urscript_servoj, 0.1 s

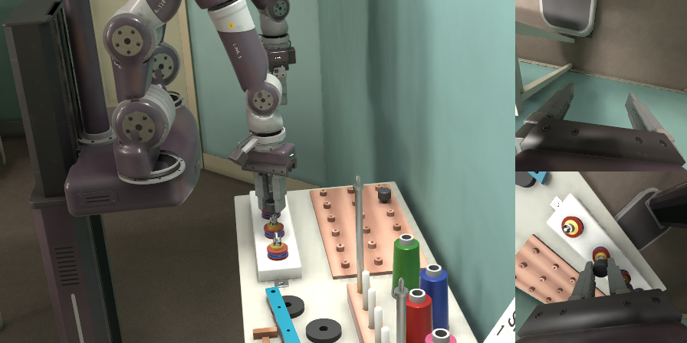R joints 8 0 30 132 0 18 -66, 286 -220 80, 0 0 -100, -85 53 0, 25. L joints 23 7 26 111 0 36 -23, 357 315 121, 0 0 -100, 0 100 0, 94. Torso joints 666. Base. Camera 198 -1622 776, 4 91 -41, 99 -8 -7
servoj([0.1392, 0.0020, 0.5188, 2.3019, 0.0024, 0.3200, -1.1514]) # right
rq_move(187) # right
servoj([0.4001, 0.1181, 0.4574, 1.9347, -0.0007, 0.6312, -0.3992]) # left
rq_move(0) # left
set_torso([0.666])
set_base([0.000, 0.000, 0.0000])

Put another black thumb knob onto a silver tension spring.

servoj([0.1384, 0.0059, 0.5229, 2.3007, 0.0033, 0.3129, -1.1511]) # right
rq_move(200) # right
set_base([0.000, 0.000, 0.0001])
